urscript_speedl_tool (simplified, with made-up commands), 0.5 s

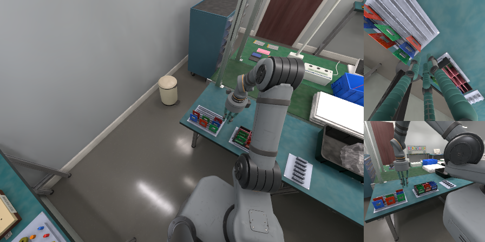R 283 711 460, 0 100 -1, 56 0 83, 22. Base. Camera 1584, 0 84 54, 100 0 0

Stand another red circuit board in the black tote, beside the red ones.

speedl(in_tool([0.083, 0.001, 0.013, 0.00, 0.00, 0.00]), a=5)
rq_move(211)
set_base([0.000, 0.000, 0.000])
